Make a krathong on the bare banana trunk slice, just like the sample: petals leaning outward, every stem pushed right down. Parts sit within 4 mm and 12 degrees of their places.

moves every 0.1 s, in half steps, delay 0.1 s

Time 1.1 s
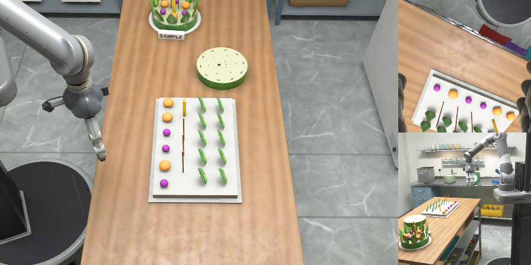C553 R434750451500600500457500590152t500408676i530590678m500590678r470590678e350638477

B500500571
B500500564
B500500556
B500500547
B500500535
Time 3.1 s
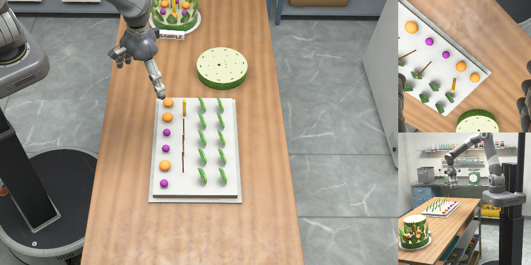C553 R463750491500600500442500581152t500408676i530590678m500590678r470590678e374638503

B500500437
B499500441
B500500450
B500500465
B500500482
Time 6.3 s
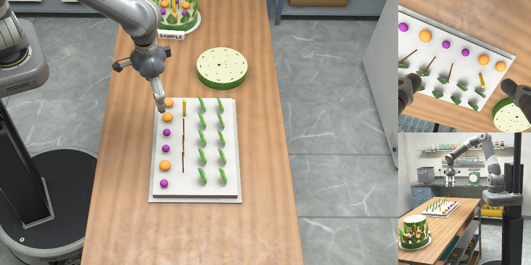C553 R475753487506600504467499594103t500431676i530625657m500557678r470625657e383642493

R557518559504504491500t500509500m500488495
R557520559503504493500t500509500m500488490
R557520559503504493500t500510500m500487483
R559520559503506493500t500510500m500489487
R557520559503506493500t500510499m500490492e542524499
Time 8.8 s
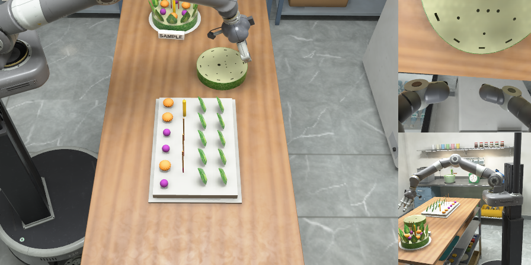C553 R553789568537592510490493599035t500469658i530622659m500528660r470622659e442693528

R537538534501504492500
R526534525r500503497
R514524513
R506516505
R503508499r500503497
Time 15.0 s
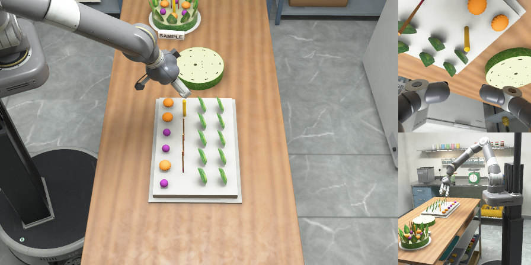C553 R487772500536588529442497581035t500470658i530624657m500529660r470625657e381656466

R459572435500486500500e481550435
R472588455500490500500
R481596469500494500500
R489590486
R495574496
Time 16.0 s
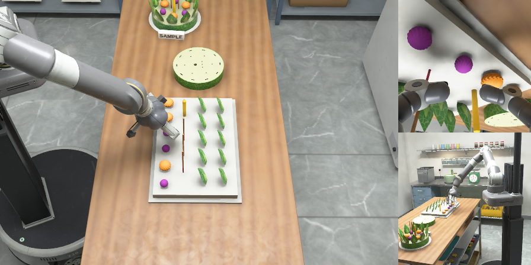C553 R479803489534588532436497576035t500470658i530624657m500529660r470625657e386674450

hold
hold
R500508500
R500520500
R500536500
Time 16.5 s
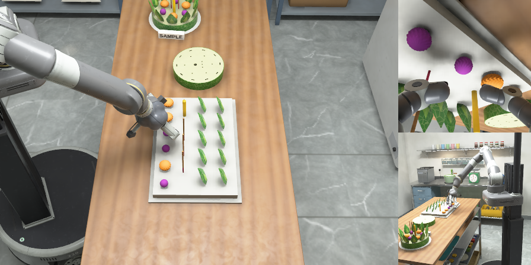C553 R480805489534588532436497576035t500470658i530624657m500529660r470625657e387675450

R500546500
R499538502
R500524500
R500512500
R498506499
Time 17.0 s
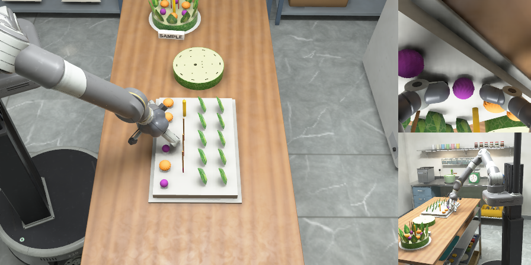C553 R480813489534588532436497576035t500470658i530624657m500529660r470625657e391680448

hold
hold
Rt500504501m500496501
hold
Rt500504500m500495500
Rt500503500m500495500
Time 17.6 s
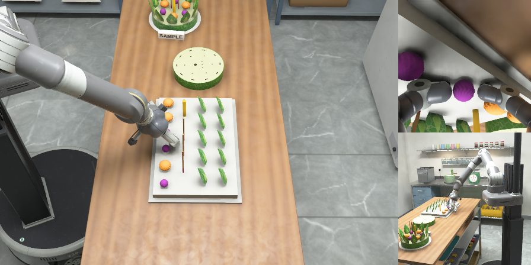C553 R479813489534588532436497576028t500473658i530624657m500525660r470625657e391680448

Rt500503500m500495500
Rm500495500
Rt500498500m500499500
Rt500500499i500499501m500497498r500498501
Rt500502498i500493506m500494496r500493506
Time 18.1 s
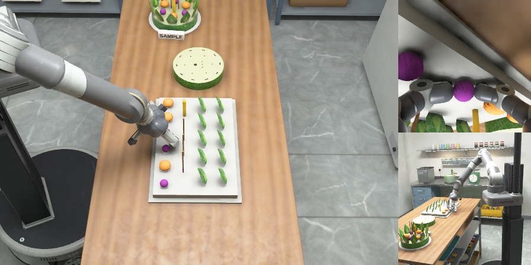C553 R479813489534588532436497576023t500474657i530624657m500521660r470624658e391680448

Rt500504498m500492496r500493506
Rt500502499i500492506m500496498r500492506
R500492500t500502500i500492506m500497500r500492506
R500482500i500492506r500492506
R500470500i500492505r500492505
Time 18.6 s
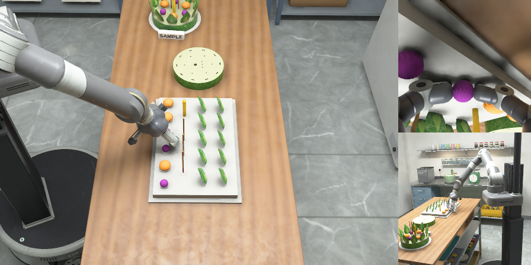C553 R479812489534588532436497576022t500475657i530614666m500520660r470613666e391680449

R500464500i500494504r500493504
R500468500
R500478500t500503499i500497502m500496498r500498501
R502488501
hold
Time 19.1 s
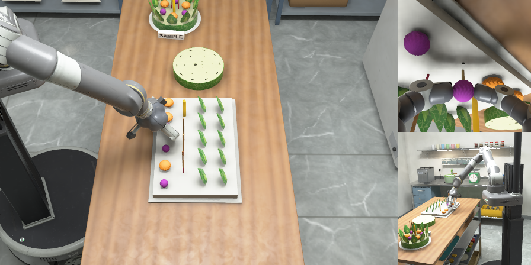C553 R480804489534588532436497577021t500475657i530606671m500520660r470605671e387675450

hold
hold
R500490500
R500476500
R497456501
R499442502
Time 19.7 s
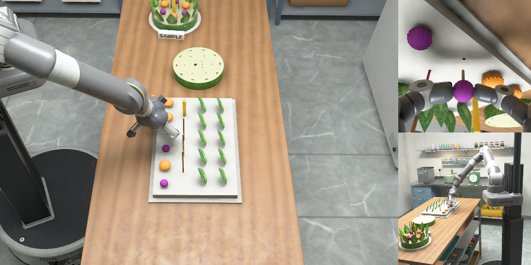C553 R480801489534588532436497577021t500475657i530605671m500520660r470605671e384672451

R500442504i500499500m500495498
R504448515t500503499i500498501m500494498r500497502
R510458537500504500500t500504499i500496502m500493497r500494503
R513468563500510500500i500494503m500494498r500493504
R517480584500514500500t500503499i500496502m500496498r500497502
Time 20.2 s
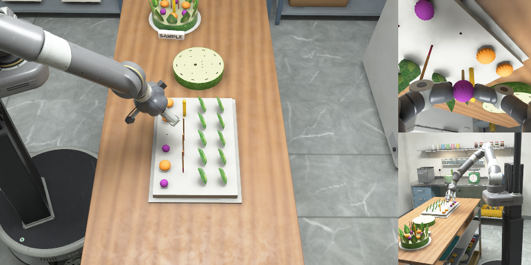C553 R481787495535588531438497578021t500475657i530602673m500520660r470601673e382662459

R520490597500514500500m500495498
R520496601502514501500t500504499i500498501m500494497r500499501
R521500599499516502500i500497501m500493497r500497501
R521504595499516502500t500505498i500496502m500492496e553472592
R520506592500514500500m500491496r500497501e546484582
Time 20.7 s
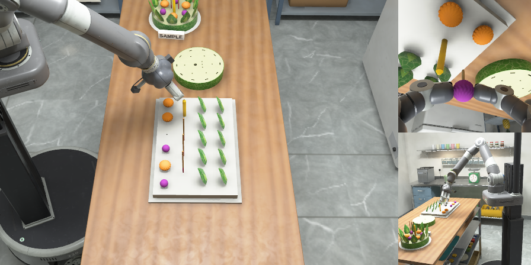C553 R486785521538589526450497586021t500475658i530597675m500520660r470598675e396653482

R517508584500514500500t500505498r500498501e541488580
R517508580500512500500t500506498e537490583
R517510580499512502500i500499500m500491496e535494584
R516512577499512502500e531496586
R516512575500512500500e527500587
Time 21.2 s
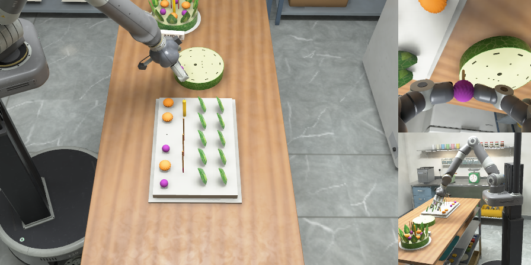C553 R491788544540589521461496592020t500476658i530595676m500520660r470595676e407651504

R517512578500514500500e524504588
R516516582499514502500e524508588
R517518584500514500500e525514586
R519522590500514500500e526520584
R519526590500514500500e525526586
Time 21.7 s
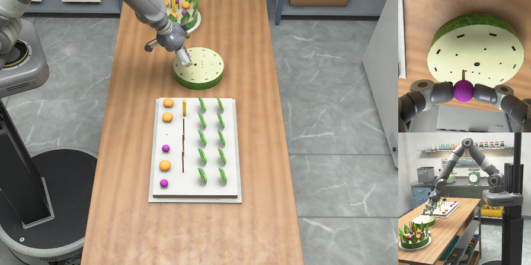C553 R496793566542589516473495596020t500476658i530595676m500520660r470595676e414655527

R517526580500512500500e520526582
R512526565500510500500e515524568
R507522538500506500500e509520548
R505516518500504500500e504514530
R501506507t500504498m500492497r500499500e501506513
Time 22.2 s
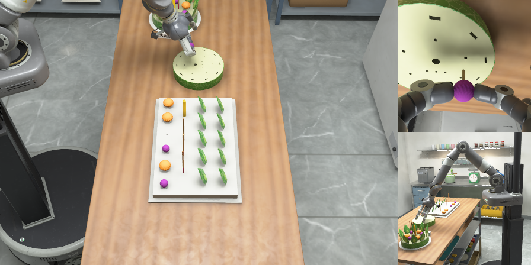C553 R499800583542590512482495598020t500476658i530595676m500520660r470595676e418661542

R499502502t500503499m500495498r500500499e500500504
Rt500502499i500504498r500504498e499500502
Ri500507497m500495498r500507497
Ri500508497r500508497
Ri500506497r500506497
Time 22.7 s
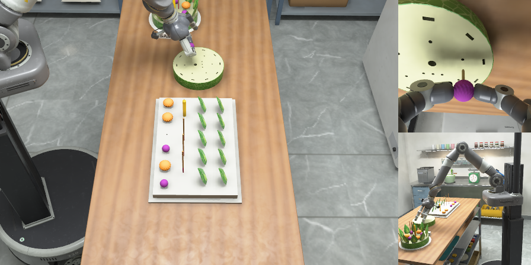C553 R500800584542590512482495598021t500475658i530599674m500520660r470599674e418661542

R501508498
R501516498
R500520500
R500518500
R500514500498500499500
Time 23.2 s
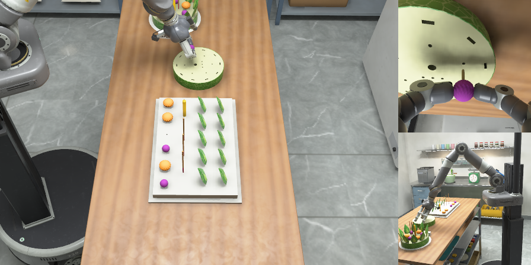C553 R500804584542590512482495598021t500475658i530604672m500520660r470604672e419663545

R501512498
R499512502
R500514500
R500516500
R500516500
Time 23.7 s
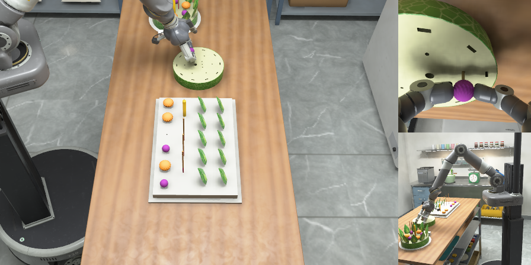C553 R500808584543590512482496598021t500475658i530604672m500520660r470604672e420665550

R500516500
R500516500
R500510500
hold
Rt500503499m500494497
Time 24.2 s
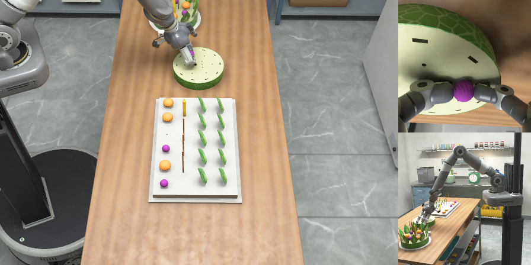C553 R500811584543590511482496598021t500476657i530604672m500520660r470604672e420667553

Ri500497502m500493497r500497502
Rm500495498
Rt500501500i500499500m500499500r500499500
Rt500499500i500502499m500501500r500502499
Rt500497500m500502500
Rt500496500m500503500
